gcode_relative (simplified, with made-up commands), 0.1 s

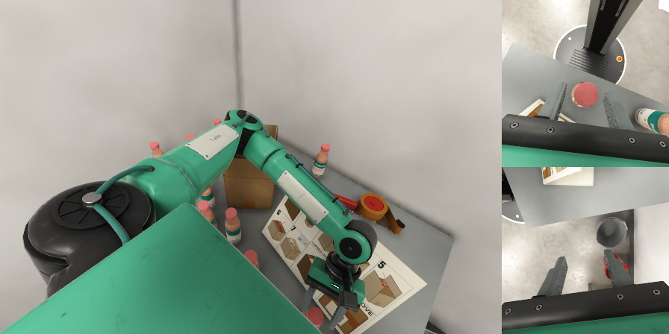R 482 -259 381, 1 1 -100, 100 -1 1, 55. L 295 11 208, -50 -12 -86, -22 98 -2, 55. Base. Head 44 46. Camera 114 54 800, 50 49 -72, 69 -72 0

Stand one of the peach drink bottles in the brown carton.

T2 G91 G1 X0.1 Y-0.4 Z-7.7
